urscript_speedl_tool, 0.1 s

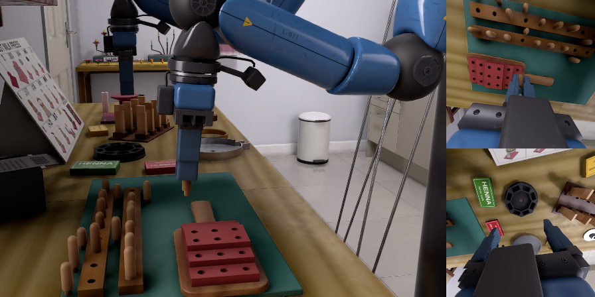R -220 150 1108, 0 100 0, -18 0 98, 94. L -51 203 644, -9 100 -1, -16 -1 99, 11. Base. Camera 316, 0 26 97, 100 0 0

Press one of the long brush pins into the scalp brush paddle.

speedl(in_tool([0.000, 0.000, 0.000, 0.00, 0.00, 0.00]), a=5) # right
rq_move(0) # right
speedl(in_tool([-0.005, -0.007, -0.002, 0.00, 0.00, 0.00]), a=5) # left
rq_move(254) # left
set_base([0.000, 0.000, 0.00])
